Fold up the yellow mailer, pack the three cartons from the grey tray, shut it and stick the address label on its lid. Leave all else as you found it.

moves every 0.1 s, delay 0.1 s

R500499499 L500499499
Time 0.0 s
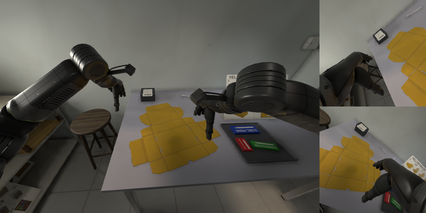C537 R543575320500600500494500600096t515488623i521606624m504606625r487607622l472604602e618552280 L458573351500600500507500400096t515512623i521394624m504394625r487393622l472396602e402560284 E497526

B500497502
B501489507
B503477514
B505465520
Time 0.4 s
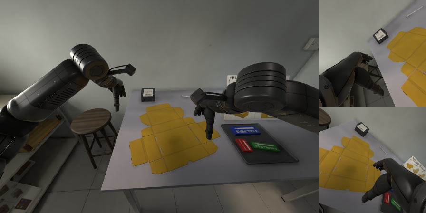C537 R543575320500600500494500600096t515488623i521606624m504606625r487607622l472604602e619552279 L458573351500600500507500400096t515512623i521394624m504394625r487393622l472396602e403560285 E497526

B506454526
B507445531
B508440535
B509436537
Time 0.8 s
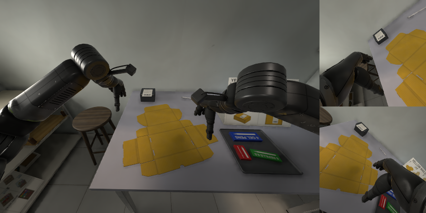C537 R543575320500600500494500600096t515488623i521606624m504606625r487607622l472604602e617552278 L458573351500600500507500400096t515512623i521394624m504394625r487393622l472396602e401560286 E497526

B510434538
B510435538
B509437537
B508443533
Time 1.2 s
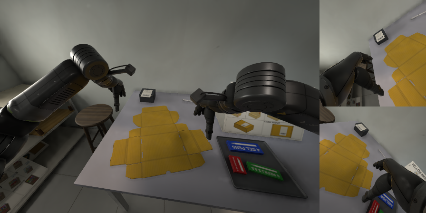C537 R543575320500600500494500600096t515488623i521606624m504606625r487607622l472604602e616552278 L458573351500600500507500400096t515512623i521394624m504394625r487393622l472396602e400560285 E497526

B507451528
B505460523
B503471517
B502483510
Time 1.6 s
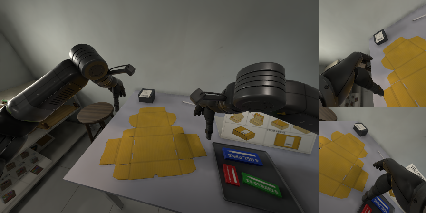C537 R542575320500600500494500600096t515488623i521606624m504606625r487607622l472604602e616552279 L457573351500600500507500400096t515512623i521394624m504394625r487393622l472396602e400560284 E497526

hold
hold
hold
hold
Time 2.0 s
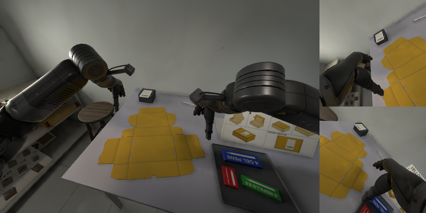C537 R542575320500600500493500600096t515488623i521606624m504606625r487607622l472604602e618551280 L457573351500600500507500400096t515512623i521394624m504394625r487393622l472396602e402560284 E497526

hold
hold
hold
hold
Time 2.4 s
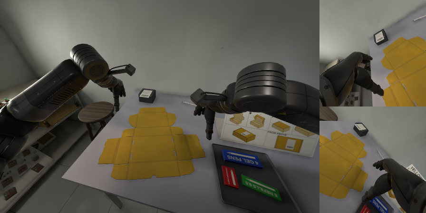C537 R543575320500600500494500600096t515488623i521606624m504606625r487607622l472604602e618552280 L458573351500600500507500400096t515512623i521394624m504394625r487393622l472396602e402560284 E497526

hold
E488510
E469526
E452540
E454539
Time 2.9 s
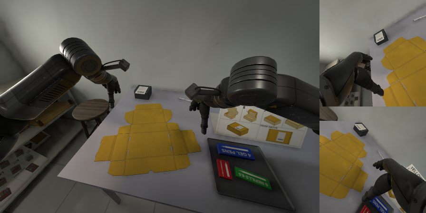C540 R537574322500600500488500599096t515488623i521606624m504606625r487607622l472604602e615550287 L450571348500600500513500401096t515512623i521394624m504394625r487393622l472396602e399559278 E493529

hold
hold
hold
hold
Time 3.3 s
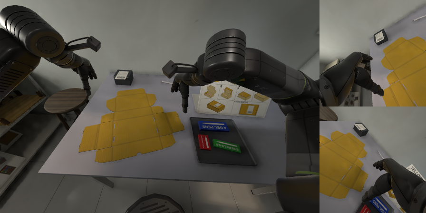C546 R524571326500600500475500597096t515488623i521606624m504606625r487607622l472604602e606548302 L435569341500600500525500403096t515512623i521394624m504394625r487393622l472396602e393556265 E486535

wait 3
R500496498 L500495498e503502502
R500487498501500500500e497498500 L500486498501500500500e509503503
R500477497e496492498 L501476497e514499503
R500471497e495486497 L501471497e518494503
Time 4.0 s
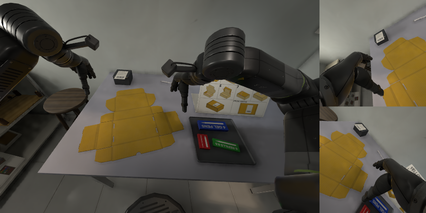C546 R524571327500600500474500597096t515488623i521606624m504606625r487607622l472604602e605549303 L434568341500600500526500403096t515512623i521394624m504394625r487393622l472396602e394558266 E485536

R500472498e496483496 L500473498e519493503
R500477500e497484495 L499479500e519494502
R499486502499500500500e498488496 L500487502e518498502
R499495502e499496498 L500496501499500500500e515505503
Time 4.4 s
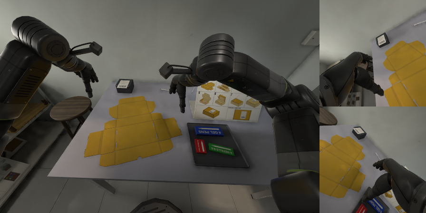C543 R522572333500600501474499597096t515488623i521606624m504606625r487607622l472604602e602554308 L432569348500600501526501403096t515512623i521394624m504394625r487393622l472396602e399567273 E485536

L500501500
hold
hold
hold
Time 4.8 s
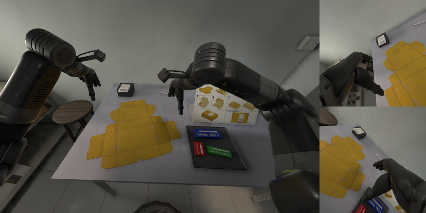C542 R521575336500600499474500597096t515488623i521606624m504606625r487607622l472604602e601557309 L432573350500600499526499403096t515512623i521394624m504394625r487393622l472396602e402572276 E485536

hold
Lm500503500
Li498500500m500520498r500513502l500503502
Li496500500m500547483r500546492l502524507
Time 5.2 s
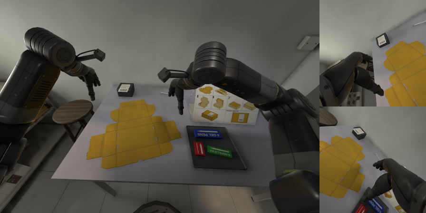C542 R521575336500600500474500597096t515488623i521606624m504606625r487607622l472604602e601557309 L432572350500600500526500403096t515512623i521394624m504394625r487393622l472396602e402572276 E485536

Li495500500m502556459r502561468l506556494
Lm502540454r503550450l507561465
Li498500500m502516467r502522454l505538452
Lr501505475l501510466
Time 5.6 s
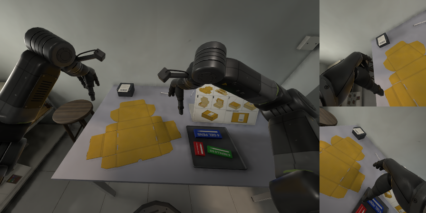C542 R521575336500600500474500597096t515488623i521606624m504606625r487607622l472604602e601557309 L432572350500600500526500403073t515512623i516395624m506453589r489455592l477451597e402572276 E485536

Lm500501496r500500491l500500488
Lr500500497l501500498
Rm500497500 Lm500500499l501500498
Ri498500500m500480498r500487501l500497502 Ll500499497
Ri496500500m501453483r500460494l502476507 Ll500500498
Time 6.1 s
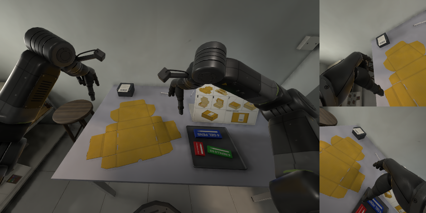C542 R521575336500600500474500597096t515488623i521606624m504606625r487607622l472604602e601557309 L432572350500600500526500403072t515512623i516395624m506457575r490460567l479461562e402572276 E485536

Ri495500500m502444459r502439468l506444494
Rm502460454r503448451l507439465
Ri498500500m501484467r502475452l504461454 Ll500500499
Rm501497486r501495473l502490464
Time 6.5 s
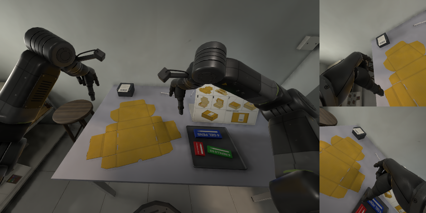C542 R521575336500600500474500597073t515488623i516605624m505547589r489545593l477549597e601557309 L432572350500600500526500403072t515512623i516395624m506456574r490460566l479461560e402572276 E485536

Rl500500488
Rl501500498
Rl501500498 L500500499500501500500
Rl500501497 L500503499498504501500
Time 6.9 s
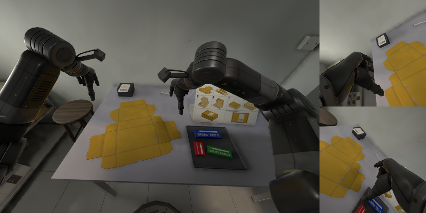C542 R521575336500600500474500597072t515488623i516605624m506544575r490540567l478538563e601557309 L432572350500600500526500403072t515512623i516395624m506456574r490460566l478461559e402572276 E485536

Rl500501497 L500508499496509502500
L501515498494514502500e497501498
L502521498492520502500e495501496
L502526497491526502500e494501495
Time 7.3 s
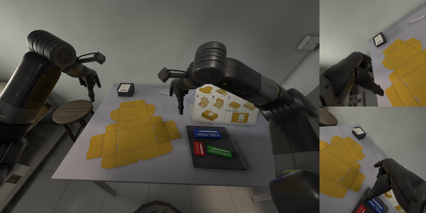C542 R521575336500600500474500597072t515488623i516605624m506544575r490540566l478539560e601557309 L432575350498600495516496401072t515512623i516395624m506456574r490460566l478461559e401572275 E485536

L502528497490530501500e494501495
L501531496491533500500e493502494
L500532496493535498500e492502493
L499532496495536495500e491502492
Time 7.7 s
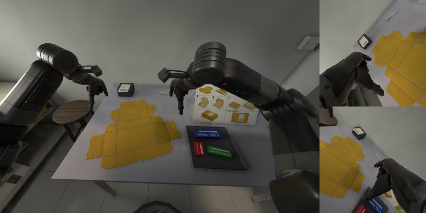C542 R521575336500600500474500597072t515488623i516605624m506544575r490540566l478539560e601557309 L433586349492598484480483404072t515512623i516395624m506456574r490460566l478461559e399573273 E485536

L498530497498534493500e491502492
L496528498501533491500e491502492
L495525499504530490500e491502492
L494522501506526489500e492502492
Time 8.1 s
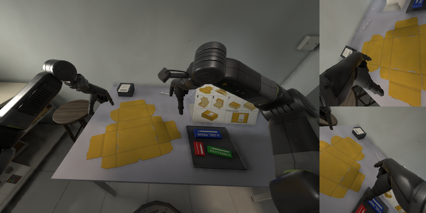C542 R521575336500600500474500597072t515488623i516605624m506544575r490540566l478539560e601557309 L432598348492598484438482423072t515512623i516395624m506456574r490460566l478461559e396574270 E485536

L492519502508521490500e492502492
L491516504510517490500e493502493
L491513504510514492500e494501492
L492510504509510493500e496501495
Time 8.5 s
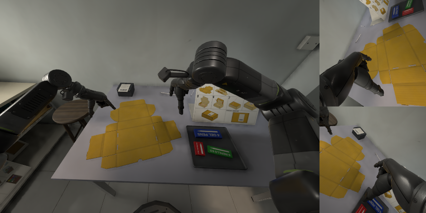C542 R521575336500600500474500597072t515488623i516605624m506544575r490540566l478539560e601557309 L430606349502600494417498444072t515512623i516395624m506456574r490460566l478461559e393574267 E485536

L493506503508507495500e497501496
L495504502505504497500e499502499
L498501501503502499500e500501499
hold
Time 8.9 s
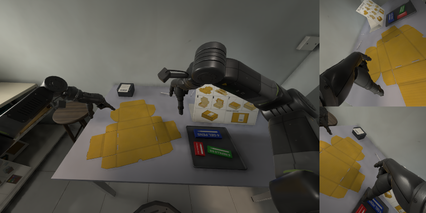C542 R521575336500600500474500597072t515488623i516605624m506544575r490540566l478539560e601557309 L427610351509600504412510454072t515512623i516395624m506456574r490460566l478461559e391575266 E485536

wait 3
L500499499
L500498498
hold
hold
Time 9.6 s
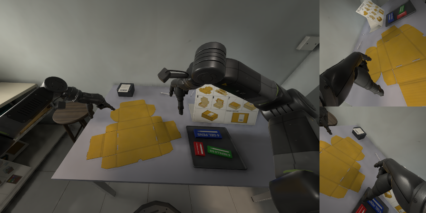C542 R521575336500600500474500597072t515488623i516605624m506544575r490540566l478539560e601557309 L427610351509599505412510454072t515512623i516395624m506456574r490460566l478461559e391575265 E485536

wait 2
R500499498
R498501497498500501500
R495503495496499503500
R491506492493499505500e501502500
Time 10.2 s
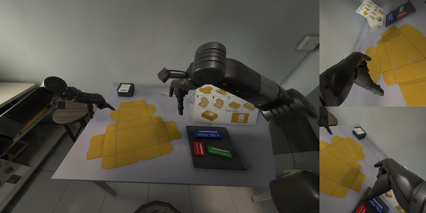C542 R521575335499600498474501597072t515488623i516605624m506544575r490540566l478539560e601557309 L427610351509599505412510454072t515512623i516395624m506456574r490460566l478461559e391575265 E485536

R488508489491499507500e500502500
R485509486488499509500e502501499
R483510484485499510500e500503500
R480509481483500512500e500503500
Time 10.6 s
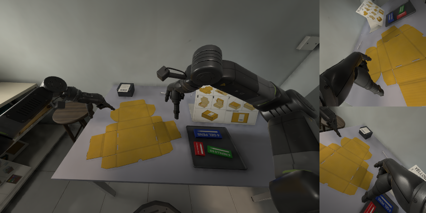C542 R516579331490598485472511595072t515488623i516605624m506544575r490540566l478539560e601558309 L427610351509599505412510454072t515512623i516395624m506456574r490460566l478461559e391575265 E485536

R478509477480500514500e501503499
R475507474477502516500e501504499
R474504473473504517500e502505499
R472500472469506518500e500506500
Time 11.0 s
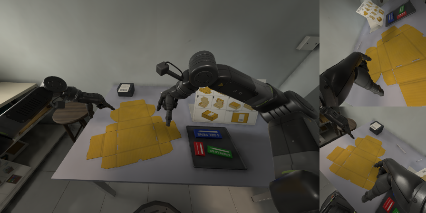C542 R507582321473588460469531590072t515488623i516605624m506544575r490540566l478539560e602558309 L427609351509599505412510454072t515512623i516395624m506456574r490460566l478461559e391575265 E485536

R472494473467508519500e501506499
R472488475464510520500e503506498
R472482479461513521500e504506497
R472477486457516521500e502506498
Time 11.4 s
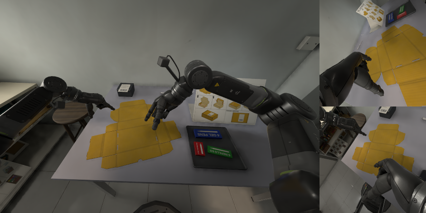C542 R495578310449554433467560573072t515488623i516605624m506544575r490540566l478539560e602560309 L427609351509599505412510454072t515512623i516395624m506456574r490460566l478461559e391575265 E485536

R473471496453519520500e503507498
R476469508450522519500e503507498
R479467521448525518500e504507497
R484470535446527517500e503508497
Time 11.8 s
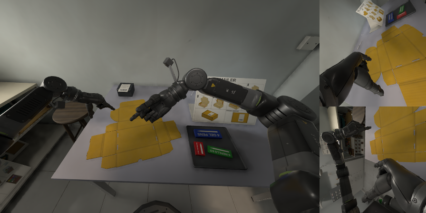C542 R484565310425495434463586536072t515488623i516605624m506544575r490540566l478539560e603562308 L427609351509599505412510454072t515512623i516395624m506456574r490460566l478461559e391575265 E485536

R489475547444528516500e501508498
R495483560443530516500e502508498
R500492571442531515500e501508499
R507501577443532514500e499508500
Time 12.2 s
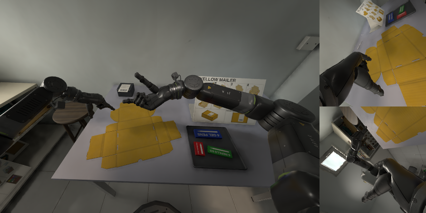C542 R479555331416448487449585487072t515488623i516605624m506544575r490540566l478539560e604565307 L427610351509599505412510454072t515512623i516395624m506456574r490460566l478461559e391575265 E485536

R512509579444531513500e497508501
R516516578446531513500e494507503
R518522574449529513500e490507505
R518525568452528513500
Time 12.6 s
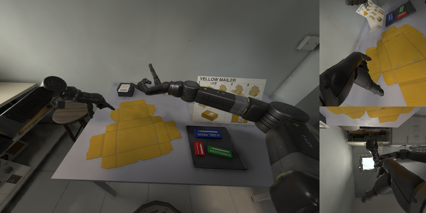C542 R484559364434452558426554460072t515488623i516605624m506544575r490540566l478539560e603567307 L427609351509599505412510454072t515512623i516395624m506456574r490460566l478461559e391575265 E485536

R516526560455526513500
R513527551456524512500e482506510
R509527541458521511500e480506511
R504527531459518510500e478506511
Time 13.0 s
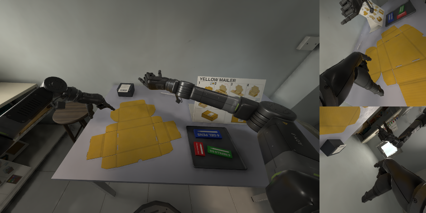C542 R491571387464489593408519466072t515488623i516605624m506544575r490540566l478539560e598569310 L427610351509599505412510454072t515512623i516395624m506456574r490460566l478461559e391575265 E485536

R499527523460515510500e476505511
R495526513461512509500e476504510
R494528505461510508500e477504509
R493528498462508506500e478503508
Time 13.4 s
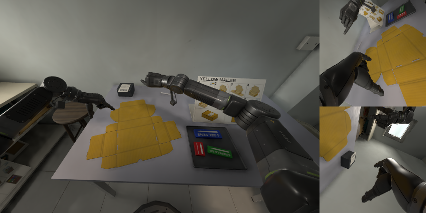C542 R492584396481536591402493482072t515488623i516605624m506544575r490540566l478539560e590571314 L427610351509599505412510454072t515512623i515395624m506456574r490460566l478461559e391575265 E485536

R495527493463506504500e481503507
R498527487464504502500e483503506
R503526483464502501500e486503504
R509523480466501499500e489503503
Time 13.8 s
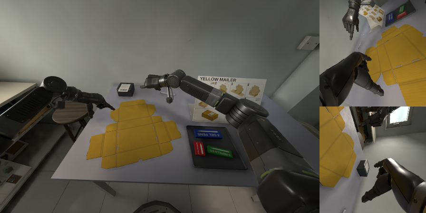C542 R490597392484574565401484495072t515488623i516605624m506544575r490540566l478539560e583572316 L428609351509599505412510454072t515512623i516395624m506456574r490460566l478461559e391575265 E485536

R514521479469499498500
R517518479473498497500
R519513481477496497500
R520509482481496496500
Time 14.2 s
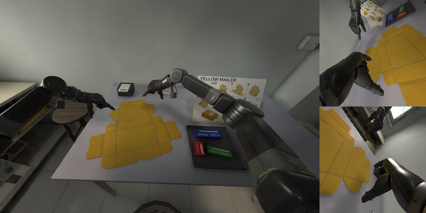C542 R495605383486594531401485500072t515488623i516605624m506544575r490540566l478539560e581573317 L428609351509599505412510454072t515512623i516395624m506456574r490460566l478461559e391575265 E485536

R520507483483496497500
R518505485486496497500
R516504487488496498500
R514502489490496499500
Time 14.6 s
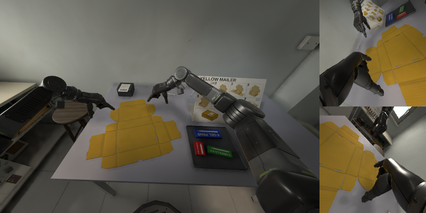C542 R503609376489599510401489497072t515488623i516605624m506544575r490540566l478539560e581573317 L427609351509599505412510454072t515512623i516395624m506456574r490460566l478461559e391575265 E485536

R511501491492497499500
R508500493494498500500
R505499495
hold
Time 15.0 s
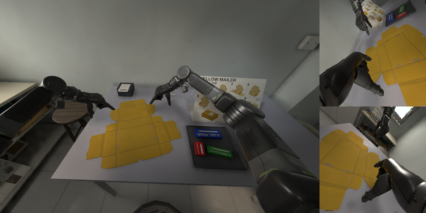C542 R506609373489599500401489495072t515488623i516605624m506544575r490540566l478539560e581573316 L427609351509599505412510454072t515512623i516395624m506456574r490460566l478461559e391575265 E485536

hold
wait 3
R500498498
hold
hold
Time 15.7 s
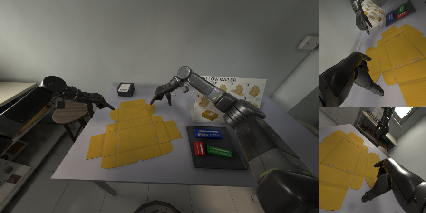C542 R507609373489599500401489495072t515488623i516605624m506544575r490540566l478539560e582574316 L427609351509599505412510454072t515512623i515395624m506456574r490460566l478461559e391575265 E485536

hold
R501506499t500504501i500497501 L500506499t500496501i500503501
R500513498t500509501i500491501 L500513498t500491501i500509501
R500519498t500511501i500489501 L500519498t500489501i500511501
R499519498500499500500t500512500i500488500 L499518498t500488500i500512500
